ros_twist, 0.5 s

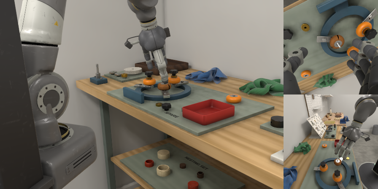R 629 -75 139, 35 -5 -94, 79 55 27, 104, tips 0 -69 176, 30 59 178, 0 58 178, -30 56 178. Base. Camera -459 -531 390, 86 43 -28, 43 -90 -6

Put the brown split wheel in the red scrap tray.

twist: {linear: {x: 0.030, y: 0.006, z: 0.003}, angular: {x: 0.25, y: 0.01, z: -0.67}}
gripper: {position: 0.073}
thumb: {thumb_x: 0.000, thumb_y: 0.029, thumb_z: 0.001}
index: {index_x: 0.000, index_y: -0.019, index_z: 0.000}
middle: {middle_x: 0.000, middle_y: -0.018, middle_z: 0.000}
ring: {ring_x: 0.000, ring_y: -0.013, ring_z: 0.000}
cmd_vel: {linear: {x: 0.000, y: 0.000}, angular: {z: 0.000}}
